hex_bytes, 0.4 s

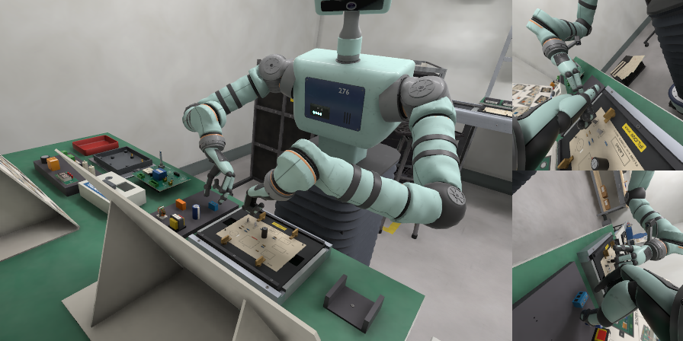R -77 400 672, -29 89 -35, 76 0 -65, 22, tips 12 15 105, 12 63 106, 5 37 62. L 34 404 582, 0 100 0, 75 0 -67, 0, tips 54 -81 67, 19 -43 63, 4 -43 66. Camera 448, 3 43 90, 100 -7 0

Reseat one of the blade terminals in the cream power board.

7C08BB793800800800DEA7FE85C80080179C80180080080081B8927AA8367BB73AFFF800800800800800800800800800
